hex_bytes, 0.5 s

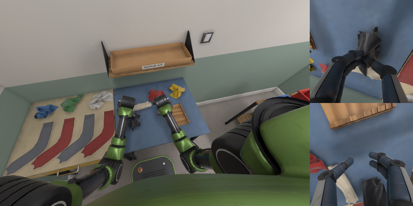R 34 792 414, 1 100 -6, 9 -6 -99, 36, tips 0 -27 146, 12 26 147, -12 26 147. L -172 775 350, 23 96 13, -94 25 -21, 0, tips 0 10 144, 12 -2 146, -12 -1 145. Base. Camera 1669, 0 85 52, 100 0 0

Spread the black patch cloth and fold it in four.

800800800800800800B5E8008008008008008008008008007DE7C27288D87C67FDFF8800800800800800800800800800800800800
